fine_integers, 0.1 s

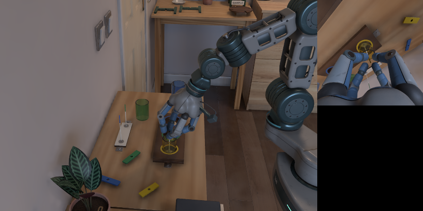R 485 -162 92, 42 -4 -91, 91 -5 42, 19, tips 0 -19 158, 20 0 157, 0 19 157, -20 0 157. Base. Camera 571 705 714, -5 -85 -52, -100 5 0
48451,-16219,9239,20251,19149,4084,1895,0,-1917,15753,2018,0,15716,0,1878,15723,-2018,0,15740,0,0,0

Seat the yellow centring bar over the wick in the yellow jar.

48683,-15692,11858,20747,18728,4377,3920,0,-2881,15750,2889,0,15708,0,2944,15719,-2881,0,15734,5,0,-4
